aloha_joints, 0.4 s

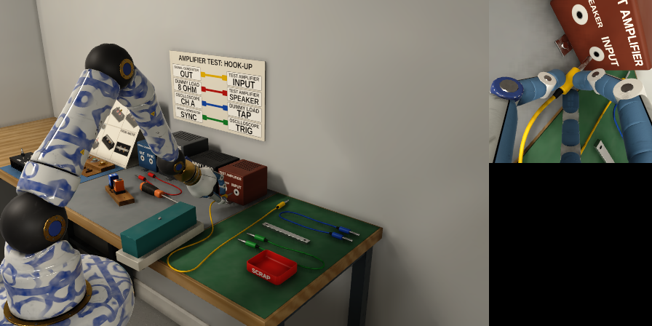R joints -30 37 0 114 22 -21 46, 600 273 53, 71 25 -66, 60 -71 37, 11, tips 0 -14 146, 10 6 145, -13 8 147. Torso joints 532. Base. Camera -19 -836 631, 50 79 -35, 84 -54 -1
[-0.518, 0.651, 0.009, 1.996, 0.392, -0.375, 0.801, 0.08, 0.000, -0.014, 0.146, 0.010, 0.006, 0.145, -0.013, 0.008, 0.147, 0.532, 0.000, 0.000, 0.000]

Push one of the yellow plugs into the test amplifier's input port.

[-0.528, 0.668, -0.007, 1.965, 0.413, -0.370, 0.793, 0.00, 0.000, -0.011, 0.145, 0.010, 0.006, 0.145, -0.011, 0.004, 0.145, 0.532, 0.000, 0.000, 0.000]
